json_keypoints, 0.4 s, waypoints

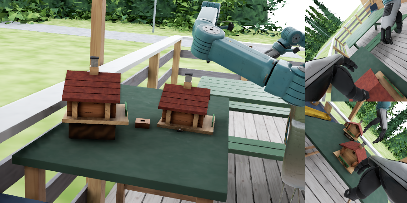R 449 -170 222, 0 0 -100, 70 71 0, 61, tips 15 9 125, 21 85 126, 4 84 125. L 583 35 298, 1 1 -100, -60 80 0, 74, tips 15 -3 124, 22 -91 126, 4 -91 126. Base. Camera -364 1197 497, 71 -65 -27, -65 -75 8
{"right": {"points": [448.8, -169.3, 342.4, 421.0, -198.3, 222.3, 477.7, -141.0, 222.4], "thumb": [15.1, 9.0, 124.6], "index": [21.3, 84.6, 125.6], "middle": [4.4, 84.5, 125.1]}, "left": {"points": [580.9, 34.6, 418.2, 554.7, 72.9, 298.0, 610.6, -2.3, 298.4], "thumb": [15.4, -2.7, 124.0], "index": [21.5, -91.5, 125.9], "middle": [3.5, -91.2, 125.8]}, "base": [0.0, 0.0, 0.000]}

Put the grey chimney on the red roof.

{"right": {"points": [448.9, -169.3, 342.7, 421.0, -198.5, 222.7, 478.0, -140.8, 222.8], "thumb": [15.2, 9.1, 124.6], "index": [21.2, 84.5, 125.8], "middle": [4.4, 84.5, 125.0]}, "left": {"points": [542.8, 6.9, 424.6, 515.7, 45.3, 304.4, 572.2, -30.9, 304.8], "thumb": [15.1, -2.3, 124.3], "index": [21.5, -91.8, 125.9], "middle": [3.6, -91.6, 125.8]}, "base": [0.1, 0.2, 0.000]}
